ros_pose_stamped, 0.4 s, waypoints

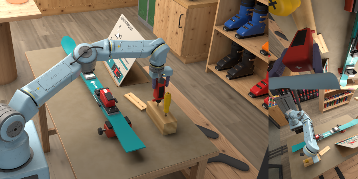R 739 103 190, 0 0 -100, -100 2 0, 57. Base. Camera 41 -1103 1069, 37 75 -55, 91 -41 5
pose: {position: {x: 0.7393, y: 0.1032, z: 0.1898}, orientation: {x: -0.698, y: 0.716, z: 0.001, w: 0.000}}
gripper: {position: 0.0573}
base: {forward: 0.0000, left: 0.0000, turn_left: 0.000}

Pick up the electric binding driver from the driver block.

pose: {position: {x: 0.7427, y: 0.1028, z: 0.1822}, orientation: {x: -0.698, y: 0.716, z: 0.000, w: 0.000}}
base: {forward: 0.0001, left: 0.0000, turn_left: 0.000}
